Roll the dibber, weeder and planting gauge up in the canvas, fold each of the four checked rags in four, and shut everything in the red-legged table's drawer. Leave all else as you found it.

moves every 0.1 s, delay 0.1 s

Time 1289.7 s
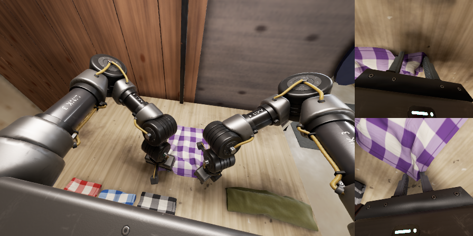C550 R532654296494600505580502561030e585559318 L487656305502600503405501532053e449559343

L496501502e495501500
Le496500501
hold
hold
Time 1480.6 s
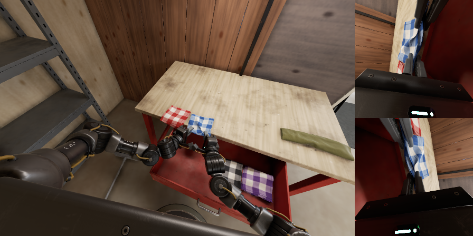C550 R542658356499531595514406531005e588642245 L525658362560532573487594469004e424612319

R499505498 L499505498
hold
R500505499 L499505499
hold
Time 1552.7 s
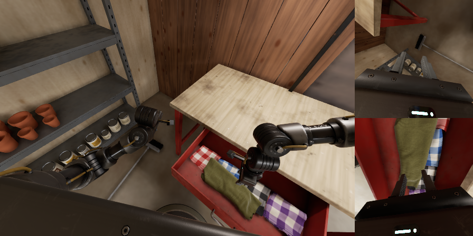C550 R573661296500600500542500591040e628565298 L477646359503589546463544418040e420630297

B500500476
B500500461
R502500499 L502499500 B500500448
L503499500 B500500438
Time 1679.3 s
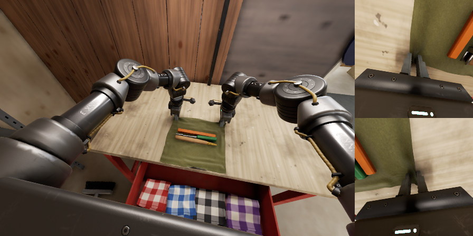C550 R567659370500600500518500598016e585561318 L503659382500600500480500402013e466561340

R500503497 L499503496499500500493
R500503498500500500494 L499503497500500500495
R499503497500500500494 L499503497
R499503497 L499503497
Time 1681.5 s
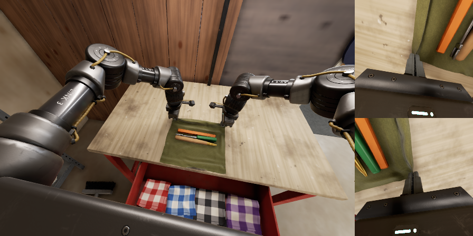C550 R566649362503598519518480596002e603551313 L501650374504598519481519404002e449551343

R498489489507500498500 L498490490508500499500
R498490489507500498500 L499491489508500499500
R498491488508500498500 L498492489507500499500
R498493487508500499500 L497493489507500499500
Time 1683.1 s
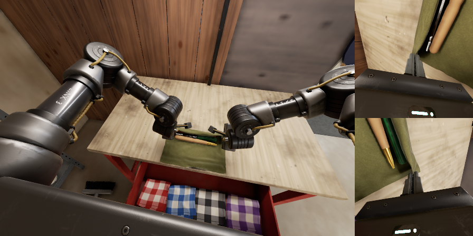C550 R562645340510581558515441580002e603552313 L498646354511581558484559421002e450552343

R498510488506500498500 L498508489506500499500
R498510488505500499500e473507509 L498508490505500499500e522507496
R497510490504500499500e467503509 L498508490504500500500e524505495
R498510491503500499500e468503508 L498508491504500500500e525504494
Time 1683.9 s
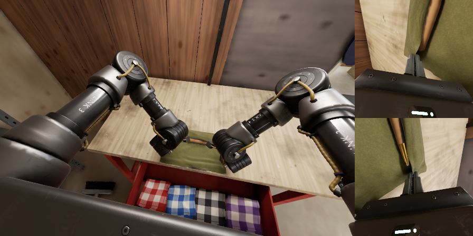C550 R560652334512575566514433573002e583556319 L496651347512575565484567427002e467556340

Re497499500 Le502498499
hold
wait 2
R500499500
R500499501500500500507 L500499500500500500510
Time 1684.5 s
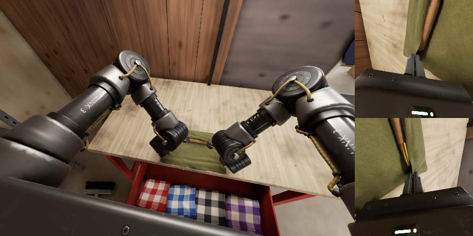C550 R560652333512575565514434573002e583556319 L496652347512575565484566427002e467555340

R500498502 L500498501500500500507
R500498502500500500513 L501497502500500499513
R500497502 L501497503
R500496502500500500503 L500497502500500500504
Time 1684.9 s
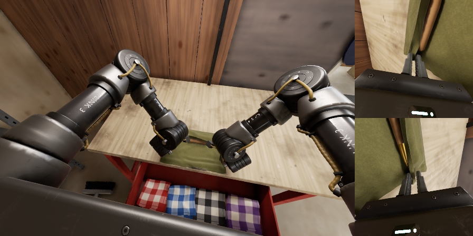C550 R561652334512575565514434574015e584555319 L496651348512575565485566427015e466554340

R500494500498500500500 L500495500498500501500
R500493497496500501500 L500493497496500501500
R499491493494500501500 L499491494494499501500
R498490492492500502500 L499490492492500502500
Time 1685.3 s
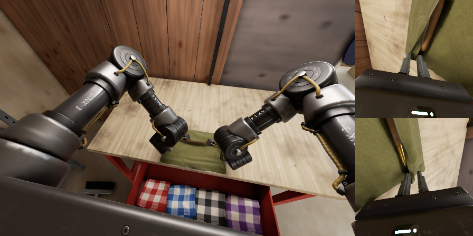C550 R561649334512577562514436576018e587551318 L496649348512577563484564425017e464551341

R496490495490500502500 L502490494489500502500
R495492500488500502500 L504493497488500502500
R492494507486501503500 L509495503486500502500
R490497513484501504497 L513497507484500503497
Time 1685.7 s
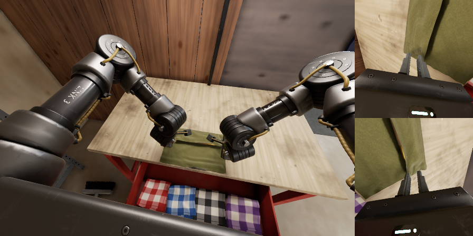C550 R559646332510586550516449585018e596544316 L497645346509586550483551416017e456545343

R489498516483501504500 L515498510483500503500
R489498516483500504500 L515498511483500503500
R489499516484500504500e498495500 L515500511484500502500
R489501515485500503500 L514501510485500502500
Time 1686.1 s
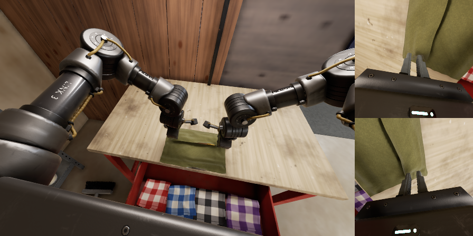C550 R554645339505596528519471594015e599541314 L504645350505596528481529406014e452543343

R490503514487500503500 L513504509486500502500e510503499
R491505514488500503500 L513505509488500502500e515502498
R492506513489500502500 L513506509489500502500e516506498
R492507512490500502500 L511506508490500502500
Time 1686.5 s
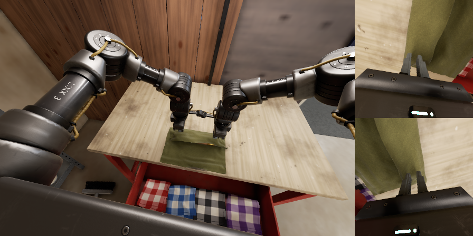C550 R550646345502600510520490598015e594543316 L509646354502600510480510402014e457545342

R493505509493500501500 L508505506493500501500
R496503506495501501500 L505504504496500501500
R498501503 L502501502498500500500
L501500500
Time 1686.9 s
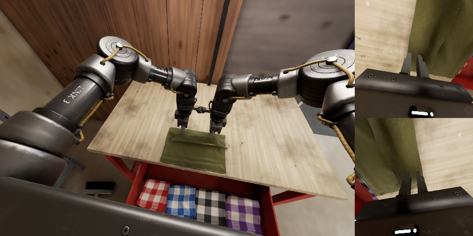C550 R548648348500600500520500598015e590546317 L512649356500600500480500402014e462548341

hold
hold
hold
R501500497 L498500497
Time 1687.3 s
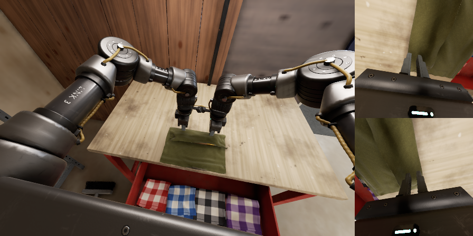C550 R548649348500600500520500598015e590546317 L512649356500600500480500402014e461548341

R502499493500499500500 L496499494500500500503
R503498486 L492498488
R503497480500499500504 L488497482500500500505
R504498475 L485498477
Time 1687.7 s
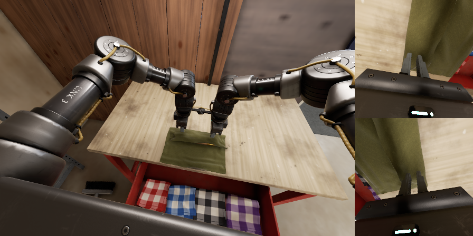C550 R549648343500600500519500598015e593545316 L509648352500600500480500402014e457547342

R506498472500499500507 L483498474500500501507
R506499470 L482499472
R506501468 L482500471500500500509e483498502
R505502466e511499496 L482502470e486498501
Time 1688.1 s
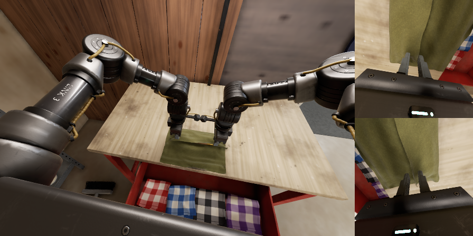C550 R551648331500600500518500598022e600545314 L502648341500600500480500402023e450546343

R505503465500500500504e510501496 L481504469499499500503
R505503466e510502496 L481504470
R505505467e508505497 L482505471
R504506470 L484506473
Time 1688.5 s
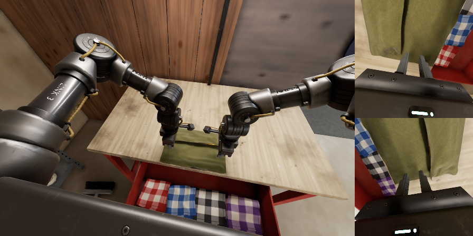C550 R553648317500600501518500598026e604544313 L495648328500600500481500402026e445546344

R503508473 L486507476500499500500
R502511478 L490511481
R501512484 L493512486
R501512490 L496513490
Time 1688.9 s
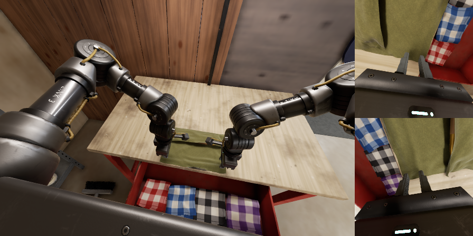C550 R554653308500600500519500598026e605549313 L490653320500600500482500402026e444551344

R500512493 L498512493
R500510496 L499510496
R499509498 L499508498
R500507500 L499507499
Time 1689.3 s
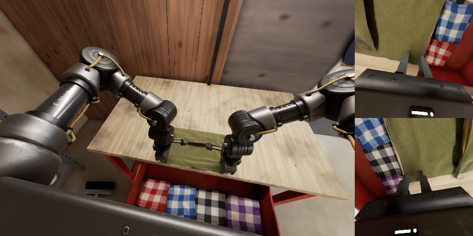C550 R554657306500600500518500598026e605554313 L489657318500600500482500402026e444555344

R500505500 L500506500
R500503500 L500504500
R500503500
L500503500
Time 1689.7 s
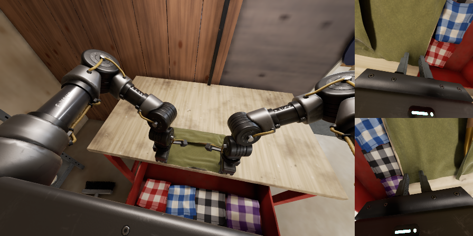C550 R554658306500600500518500598026e605555313 L489658318500600500482500402026e444557344

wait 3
R500503500500500500497 L500503500500500500497
R500503501 L501503501
R500503502500500500496 L501503502500500500492
R501503503 L501503503
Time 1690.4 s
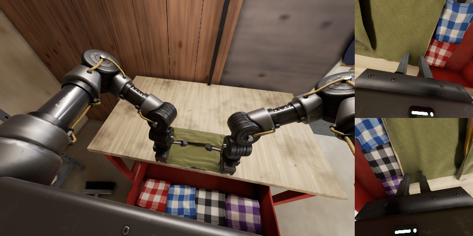C550 R554658307500600500518500598020e605555313 L490658318500600500482500402019e445557344

R501503503500500500495 L500503504500500500497
R501503504 L500503504
R501503504500500500496 L500503504500500500495
R501503504 L501503504
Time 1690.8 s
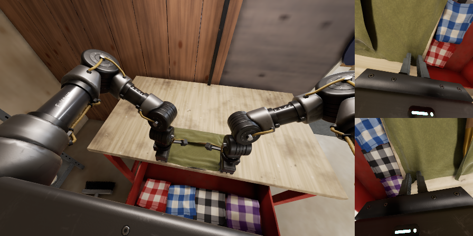C550 R555658307500600500518500598011e605554313 L490658319500600500482500402011e444556344

R501503504500500500494 L501503504500500500494
R501503505500500500494 L501503504500500500494
R501503504 L500503504
R501503504 L500503505
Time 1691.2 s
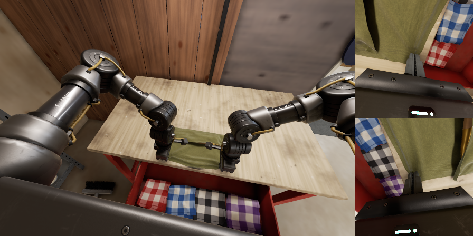C550 R555658309500600500518500598002e605554313 L490658320500600499482500402002e444556344

R501503504
L500503503
hold
hold
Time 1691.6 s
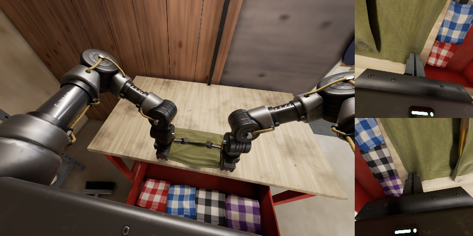C550 R555658309500600500518501598002e605554313 L490658321500600499482499402002e444556344

R500501502 L500501503
R500499503 L500499503
R501495504 L500495504
R501491504e500488501 L500491504
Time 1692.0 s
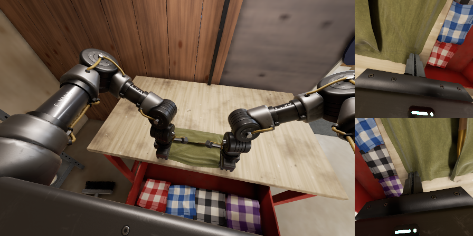C550 R555657310500600499518501598002e605553312 L490658321500600499482499402002e443555343

R501487504 L501487505
R500486505 L501486505
R501486506499500500500 L501486506
R502486508 L502485508499500500500e498483500
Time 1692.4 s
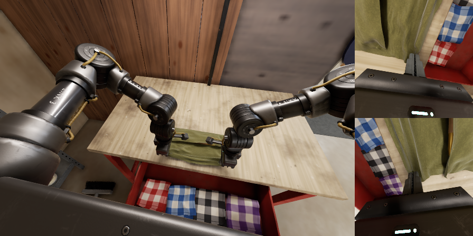C550 R555652312500600499518501598002e606548312 L491652324500600500482500402002e443551344

R502487508499500500500 L502486509498500501500
R502487509499500500500 L502486510
R502487509498500500500 L502487510498500500500
R502488510498500500500 L502488510498500500500
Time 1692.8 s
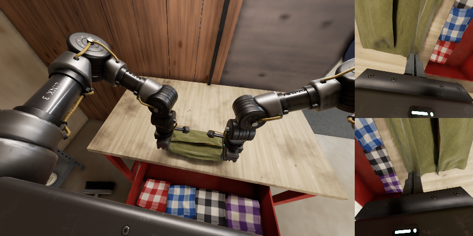C550 R556646316500600497518503598002e607543312 L491646328499600497482497402002e442545344

R502489511498500500500 L502488511498500500500
R502489511498500501500 L502488511498500501500
R502489512498500501500 L503489511498500501500
R502490512498500500500 L503490511498500501500
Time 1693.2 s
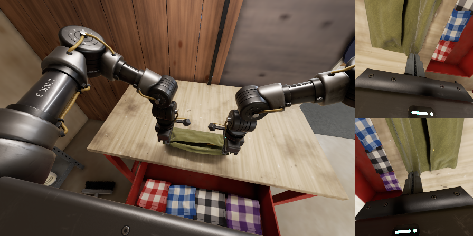C550 R557642320499600494518506598002e608540311 L492641332499600494482494402002e441541343

R502492513497500500500 L503491512498500500500
R503493514 L502492514497500500500
R503494514497500501500 L502494515497500500500
R503494514497500501500 L503495514497500501500
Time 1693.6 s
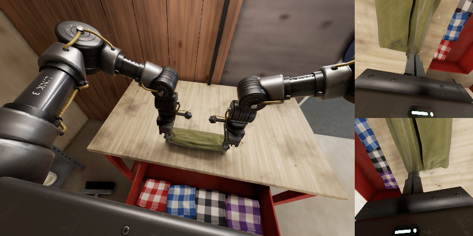C550 R558639326498600491518509598002e607538311 L493638338499600490482490402002e441539343

R504495514497500500500 L504496514498500501500
R504496514497500500500e494494502 L504496515498500501500
R503498514497500501500 L503498515497500500500
R502499515497500501500 L502499515496500500500
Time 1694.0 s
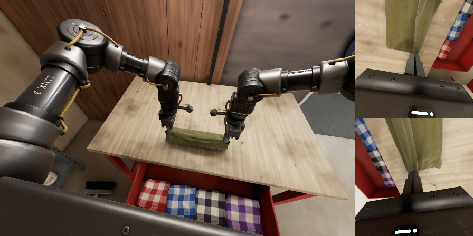C550 R559637332497599486518514597002e605536312 L495637344497599486482486403002e443538343

R503501515497500500500 L503501515496500501500
R504502515496500500500 L503502515497500501500
R504503515496500501500 L503503514497500501500
R503504515496500501500 L503504514496500501500
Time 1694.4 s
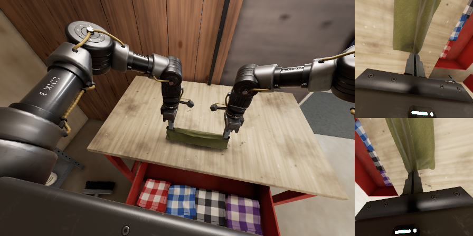C550 R561638338496598481518520596002e601538313 L496637350496598481482481404002e447540343

R502505514496500501500 L503505514496500501500
R502507513496500500500 L503507514496500500500
R503508512496500500500 L503508513496500500500
R502509512496500501500 L502510512496500501500
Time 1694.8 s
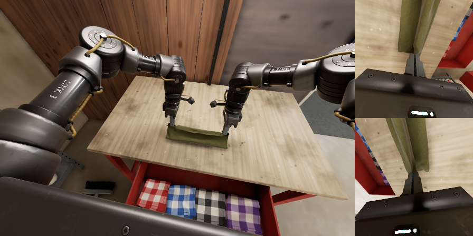C550 R562641344496597475517526595002e595541316 L497640356496597475482474405002e454543342

R502510512497500501500 L502510511497500501500
R502510511497500500500 L502511510497500501500
R502511510497500500500 L502512509497500501500
R502512510497500501500 L501513509497500501500
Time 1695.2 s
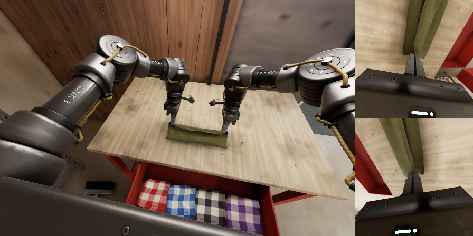C550 R563645348495595470517530594002e587546318 L498645360494595470483469406002e462548341

R502513508497500501500e481520504 L501513508497500501500
R501514507497500500500e478522503 L501513506497500501500
R501514505497500500500 L501513505498500500500
R501512504 L501512504498500500500
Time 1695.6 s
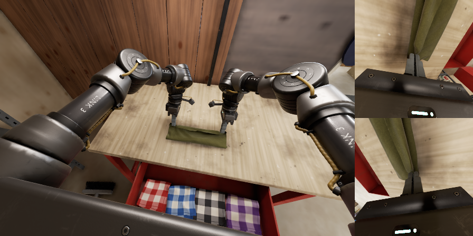C550 R563651351494594465517535592002e578555319 L498650363494594466483465408002e470555339

R501506504 L500507504
R500505502 L501504501
R500502501500500500500
R500501500 L500501500
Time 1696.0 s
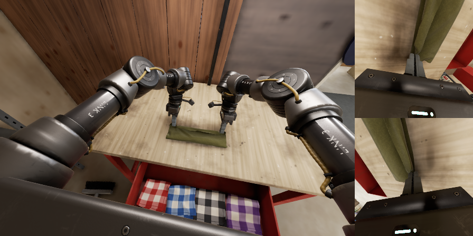C550 R563653352493593465517536592002e575558319 L499652364494593465483464408002e474558338

hold
hold
hold
R501500500 L501501500
R501502501 L500502501
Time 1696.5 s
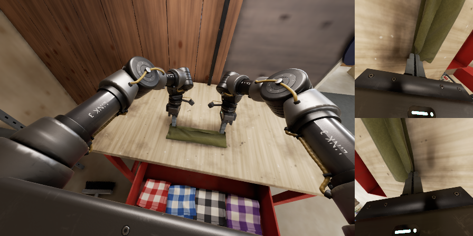C550 R563653352494593465517536592002e576558319 L499653364494593465483464408002e474559337

R500504502501500500500 L500504502501500500500
R500505503502500500504 L500505503502500500504
R500505503503500499500 L501505503503500499500
R501505502503500499507 L501504503504500499507
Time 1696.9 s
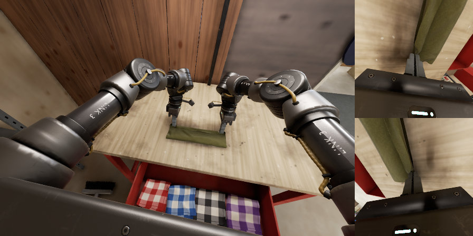C550 R564655353494594467517534593002e576559319 L499654365494594467483466408002e474560337

R501503502504500499500 L500503504504500499500
R501502503504500499507 L500502504504500500506
R501501504504500499500 L501501503504500500500
R500501504505500500507 L501501503505500499507
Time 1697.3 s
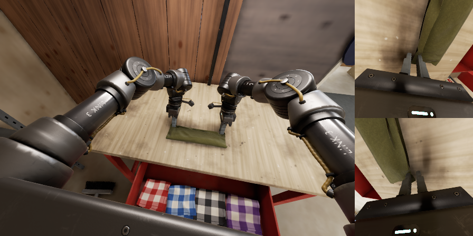C550 R564656355495596472517529594015e579558319 L499656366494596472482471406015e471559338

R501500504505500500500 L500501504505500499500
R500500504505500499504 L501500504505500499504
R501500505505500499500 L501500505505500499500
R501501507505500499503 L501501507505499499503
